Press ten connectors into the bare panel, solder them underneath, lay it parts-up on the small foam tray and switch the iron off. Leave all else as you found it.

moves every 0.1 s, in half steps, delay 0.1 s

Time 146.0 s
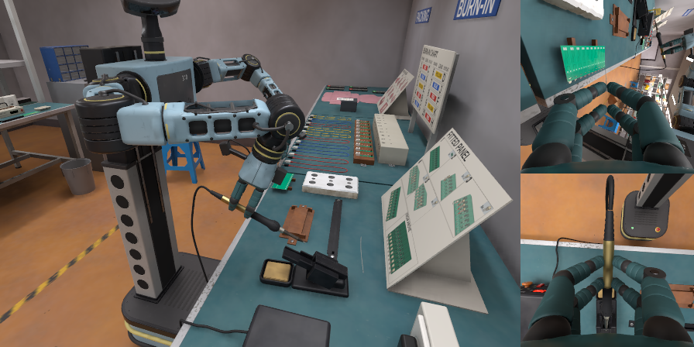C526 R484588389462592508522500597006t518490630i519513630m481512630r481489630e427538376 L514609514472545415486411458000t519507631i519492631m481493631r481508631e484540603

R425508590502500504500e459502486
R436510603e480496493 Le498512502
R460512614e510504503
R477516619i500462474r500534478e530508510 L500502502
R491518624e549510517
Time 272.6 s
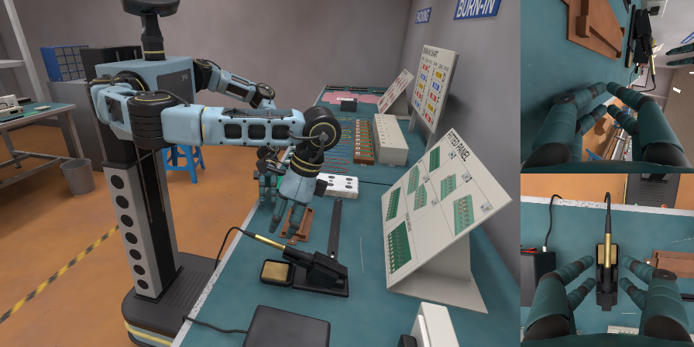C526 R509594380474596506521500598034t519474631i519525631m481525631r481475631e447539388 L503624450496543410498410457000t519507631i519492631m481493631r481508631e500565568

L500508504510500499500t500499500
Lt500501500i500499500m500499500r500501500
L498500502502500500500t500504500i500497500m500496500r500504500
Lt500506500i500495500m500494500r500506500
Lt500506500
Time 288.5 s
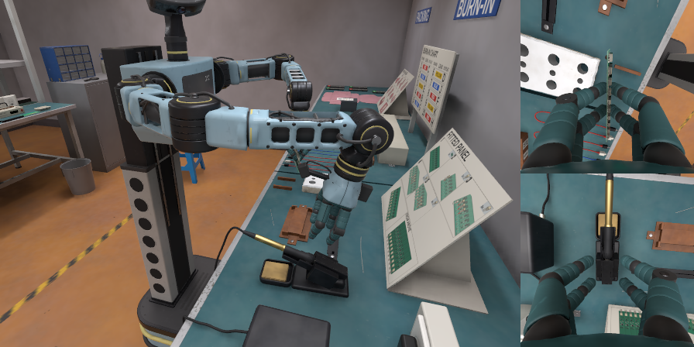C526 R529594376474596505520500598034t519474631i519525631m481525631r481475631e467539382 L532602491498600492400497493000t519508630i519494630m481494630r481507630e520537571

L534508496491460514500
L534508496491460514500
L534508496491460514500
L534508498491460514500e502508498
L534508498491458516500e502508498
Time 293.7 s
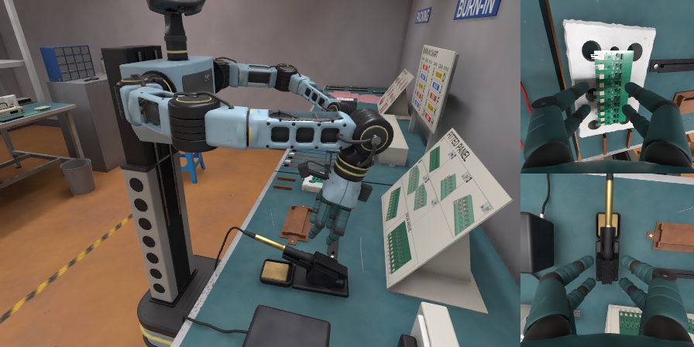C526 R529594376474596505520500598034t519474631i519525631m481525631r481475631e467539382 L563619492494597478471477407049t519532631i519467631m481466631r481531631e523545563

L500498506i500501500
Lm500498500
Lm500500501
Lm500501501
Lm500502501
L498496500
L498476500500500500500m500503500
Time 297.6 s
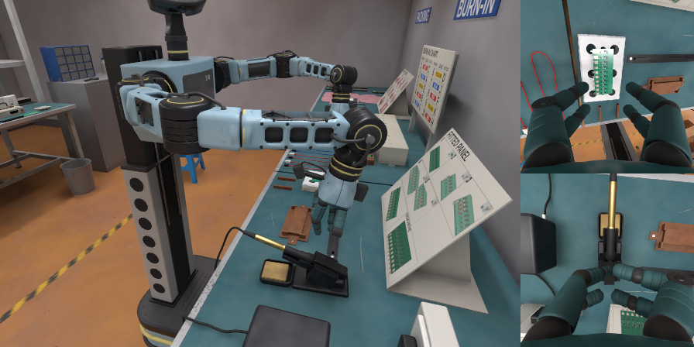C526 R525594373480598502520502598000t502500632i519514606m481512605r481488606e455538374 L563590492494598479471478407049t519532631i519468631m481467631r481532631e522533566

R412490455482502461500
R410490455482502459500
R412492455482500459500
R412492455482500459500
R412492455482502461500
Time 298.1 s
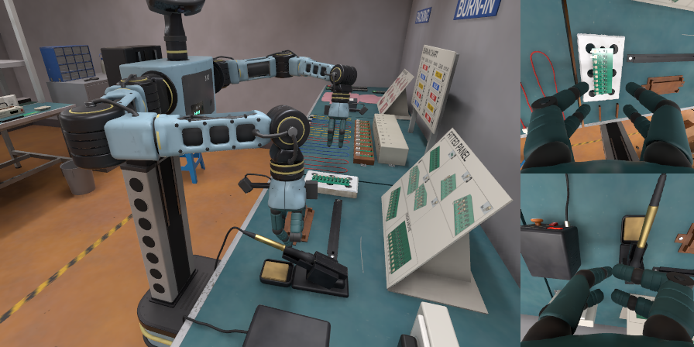C526 R507592362512598487523510597000t501500633i519513605m481512605r481488606e420539366 L563589492494598479471478407049t519532631i519468631m481467631r481532631e522533566

R412492455482502461500
R412494455482502461500e350506540
R412494453480500459500e353510558 Le500494496
R412494453480500459500
R412494455480500459500
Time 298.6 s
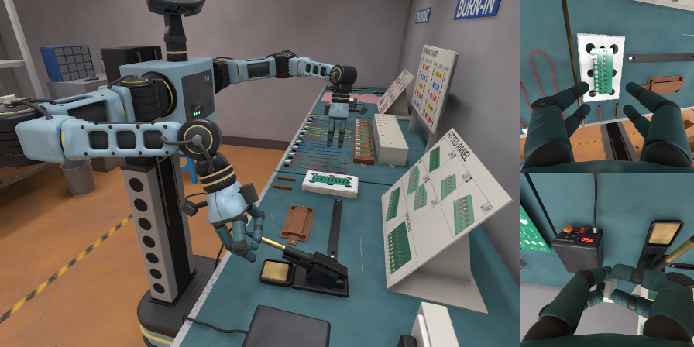C526 R488591351541587473528516595000t501500633i519513605m481512605r481488606e386541375 L563589492494598479471478407049t519532631i519468631m481467631r481532631e522532566

R414500455482502459500
R420510455482502461500e407512589
R440538461486502467500e440520563 Le502502498
R466564468489500477500e472524532
R491576481493500488500e498526504
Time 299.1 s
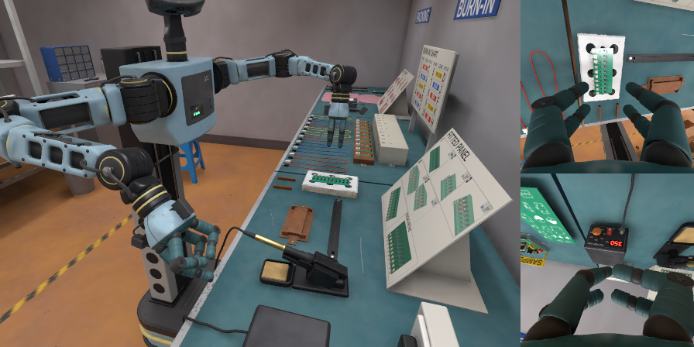C526 R472594341564567462534519592000t501500633i519513605m481512605r481488606e368544391 L563589492494598479471478407049t519532631i519468631m481467631r481532631e522533566

R505572490e511526489 L500500500
R508546498
R504520502500500500500
hold
hold
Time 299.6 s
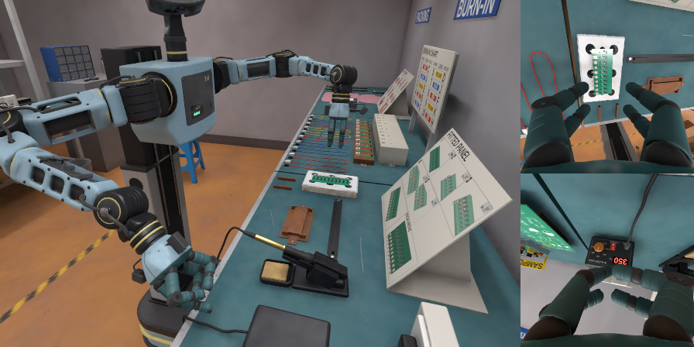C526 R473605339566564461534520592000t501500633i519513605m481512605r481488606e369547390 L563589492494598479471479407049t519532631i519468631m481467631r481532631e522533566

R498498502
R500502500
R508522494500498500500
R519544491500494500500
R529564486500492500500
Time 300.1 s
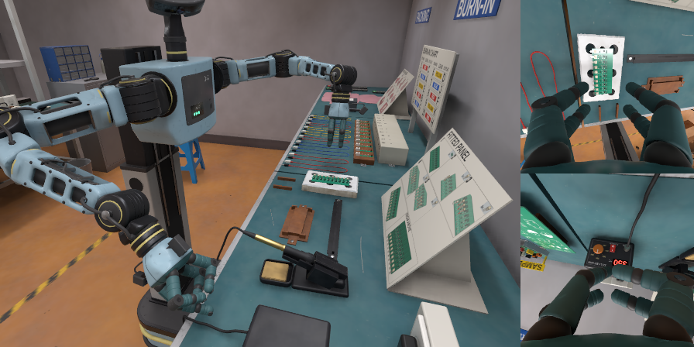C526 R474609338567564462533520592000t501500633i519513605m481512605r481488606e371548388 L563589492494598479471478407049t519532631i519468631m481467631r481532631e522533566

R535574484500490500500e551522457
R535574484500490500500
R531564486500492500500
R529542490
R529520492
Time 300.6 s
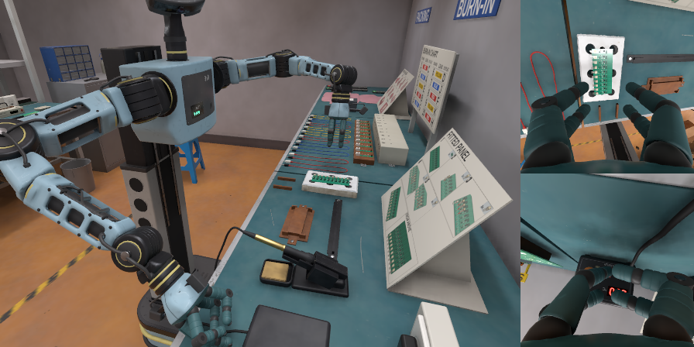C526 R482624334569564467527520594000t501500633i519513605m481512605r481488606e382552379 L563589492494598479471479407049t519532631i519468631m481467631r481532631e522532566

R528506494
R524500495
R516498497
R506496500
R492494504
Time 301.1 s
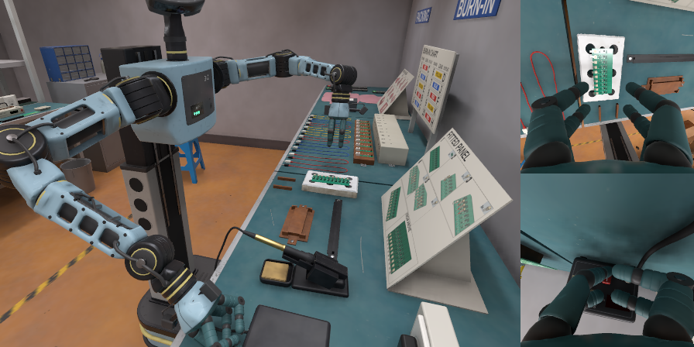C526 R486625333569564467527520594000t501501632i519513605m481512605r481488606e386553377 L563589492494598479471479407049t519532631i519468631m481467631r481532631e522532566

R477488509
R463472512
R455452516
R451430515
R449418515500498500500
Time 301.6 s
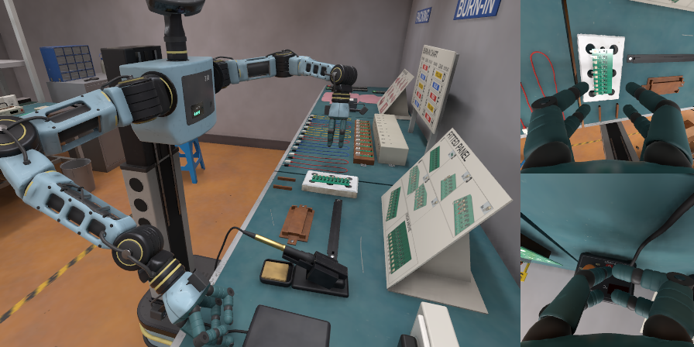C526 R479618335569564467527520594000t501501632i519513605m481512605r481488606e379547381 L563589492494598479471479407049t519532631i519468631m481467631r481532631e522532566

R455420514
R465432512
R479456509
hold
hold
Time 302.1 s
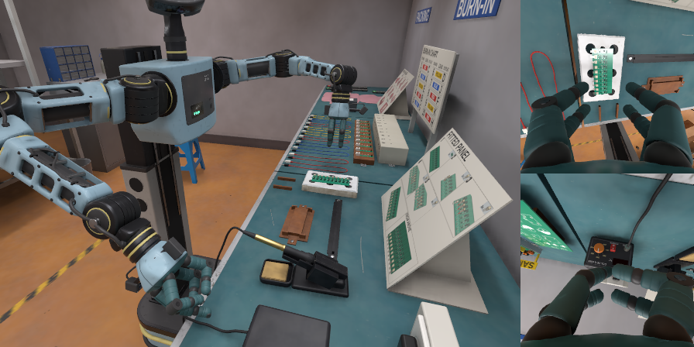C526 R472605337569564467527520594000t501501632i519513605m481512605r481488606e373535386 L563589492494598479471478407049t519532631i519468631m481467631r481532631e522532566

hold
hold
R490482503
R484464507
R475448509
R473440511e480460531
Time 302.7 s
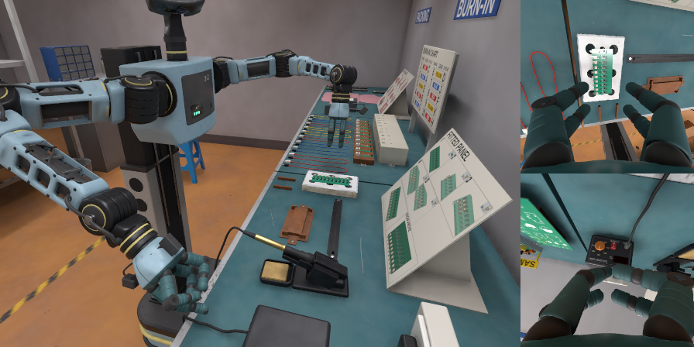C526 R471602337569564467527520594000t501501632i519513605m481512605r481488606e371530388 L563589492494598479471479407049t519532631i519468631m481467631r481532631e522532566

R475444509
R479452509
R488470507
hold
R498496502
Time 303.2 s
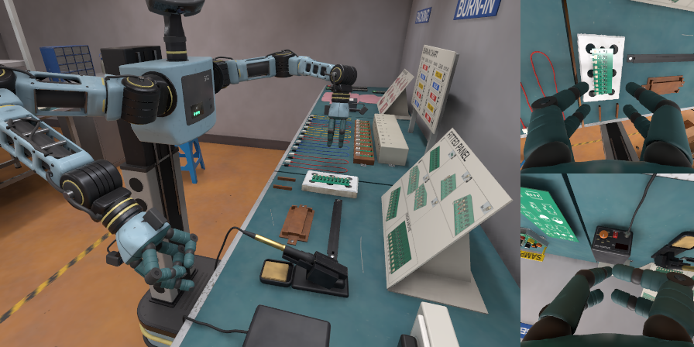C526 R466592339569564467527520594000t501501632i519513605m481512605r481488606e368526394 L563589492494598479471479407049t519532631i519468631m481467631r481532631e522533566

hold
hold
hold
Rt503490503i500505508m500506508r500494508
Rt507473506i500521522m500521522r500478521
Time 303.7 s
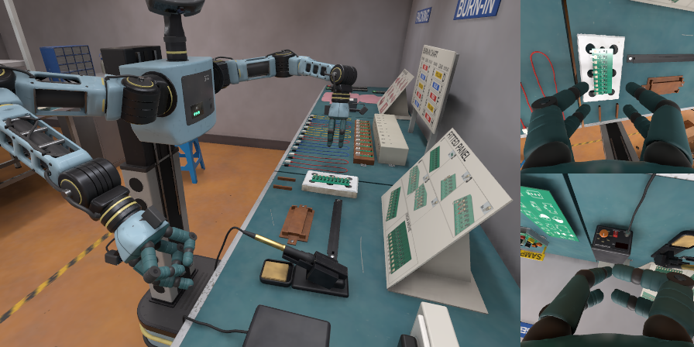C526 R466592339569564467527520594000t501499633i519514607m481513607r481487607e368526394 L563589492494598479471479407049t519532631i519468631m481467631r481532631e522533566

Rt512450503i500540525m500541525r500459525
Rt513449497i500546517m500547517r500453517
hold
Rt505482495r500482500
Rt503490496i500508499m500507499r500493499
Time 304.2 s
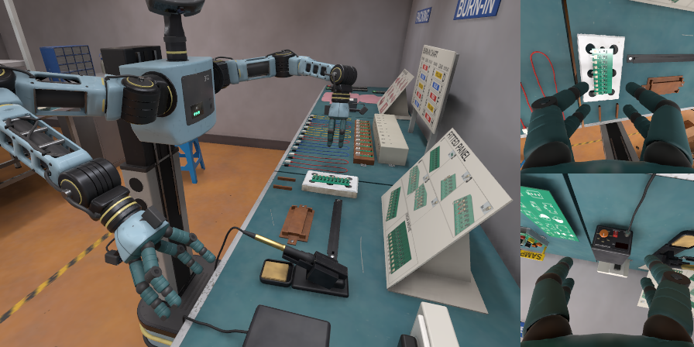C526 R466592339569564467527520594106t516440633i519563631m481563631r481437631e368526394 L563589492494598479471479407049t519532631i519468631m481467631r481532631e522533566

Rt502494498
hold
hold
hold
hold
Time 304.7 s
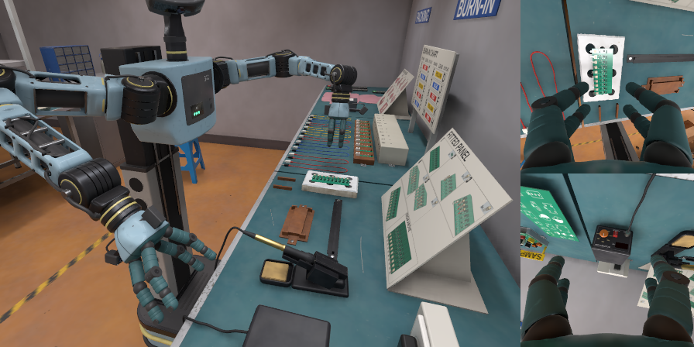C526 R466592339569564467527520594112t518434631i519566631m481566631r481434631e368526394 L563589492494598479471479407049t519532631i519468631m481467631r481532631e522533566

hold
hold
hold
hold
hold
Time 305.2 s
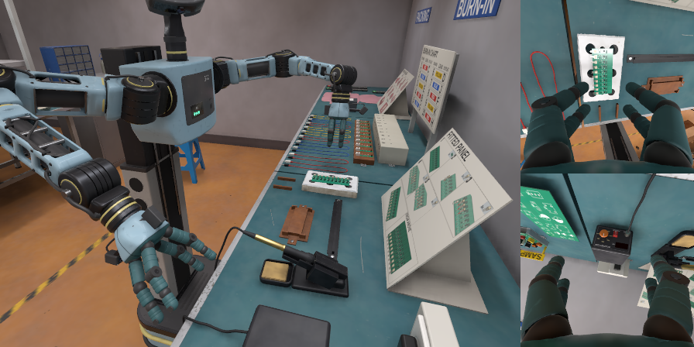C526 R466592339569564467527520594112t518434631i519566631m481566631r481434631e368526394 L563589492494598479471479407049t519532631i519468631m481467631r481532631e522533566

done
